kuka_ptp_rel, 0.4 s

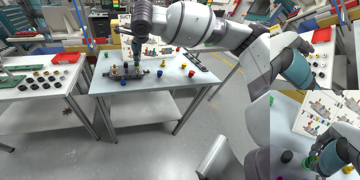R joints 127 74 -81 124 58 -98 89, 670 -406 79, 1 0 -100, 73 -69 0, 7, tips 21 44 152, 34 72 154, 9 72 154. L joints 139 24 -74 99 69 -98 70, 768 -45 265, 0 0 -100, -100 0 0, 119, tips 22 14 152, 30 -130 154, 6 -130 154. Torso joints 282. Base. Camera 241 -50 374, 55 -44 -71, -62 -78 0

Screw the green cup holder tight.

R: PTP_REL {A1 -0.28, A2 -0.19, A3 0.27, A4 -0.17, A5 0.04, A6 -0.74, A7 1.43}
R: GRIP(0.0)
R: SET_thumb({thumb_x 0.2, thumb_y 1.0, thumb_z 0.0})
